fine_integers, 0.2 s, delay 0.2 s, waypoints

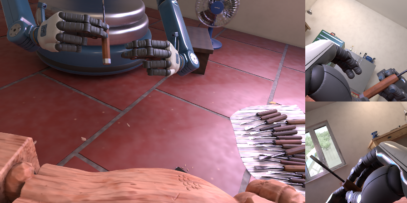R 578 -9 332, 12 99 -11, 81 -4 58, 17, tips 22 45 176, 34 83 178, 9 83 178, -14 61 79, -31 59 72. L 616 74 281, 0 -100 0, -82 0 -58, 59, tips 22 -26 177, 34 -106 178, 9 -107 178, -14 -57 94, -30 -55 85. Camera 1297 -60 592, -77 26 -58, 25 96 10
57843,-895,33243,-10251,-17293,-16482,1683,2166,4517,17634,3409,8329,17803,898,8332,17757,-1437,6142,7931,-3119,5892,7242,61588,7387,28126,8524,-16453,16437,5900,2171,-2642,17686,3371,-10594,17834,855,-10749,17789,-1385,-5698,9435,-3039,-5534,8458

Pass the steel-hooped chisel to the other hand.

57805,-818,33178,-10243,-17297,-16488,185,2521,7409,16565,3104,6737,17208,767,7001,17085,-1460,6190,7884,-3055,5886,7253,61195,3901,28126,8532,-16436,16444,4430,2177,-3331,17687,3369,-9646,17834,854,-9940,17788,-1397,-5729,9400,-3018,-5507,8429
